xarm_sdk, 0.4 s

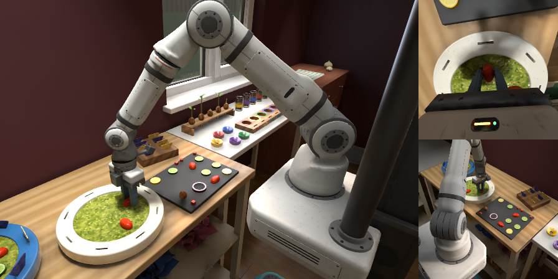R 496 332 856, -1 0 -100, -100 -1 1, 27. Base. Camera -101 689 1406, 56 -69 -45, -77 -64 3
arm.set_servo_cartesian([495.6, 331.5, 855.5, 179.5, -0.1, -89.2])
arm.set_gripper_position(212)
base.move(0.0, 0.0, 0.0)

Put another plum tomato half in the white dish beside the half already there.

arm.set_servo_cartesian([495.9, 331.6, 851.7, 179.5, -0.1, -89.2])
arm.set_gripper_position(281)
base.move(0.1, 0.1, 0.0)
